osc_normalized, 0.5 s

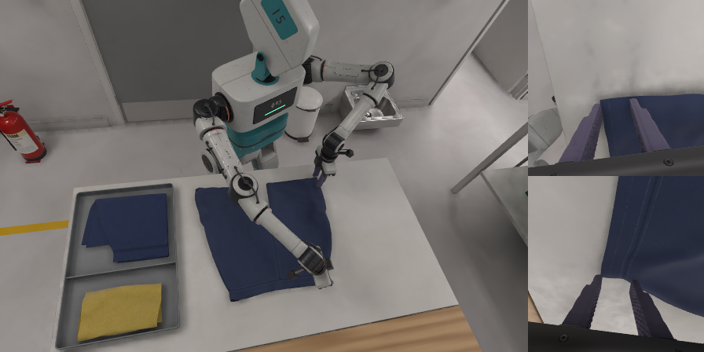R 702 -150 36, 21 42 -88, -89 45 0, 44. L 370 119 30, 0 0 -100, 89 -45 0, 44. Base. Camera 759 -655 1194, -38 42 -83, 62 78 11

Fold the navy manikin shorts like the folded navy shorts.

[0.008, 0.003, -0.068, 0.000, 0.000, 0.000, 0.31, 0.008, 0.003, -0.066, 0.006, -0.007, 0.001, 0.31, 0.000, 0.000, 0.000]
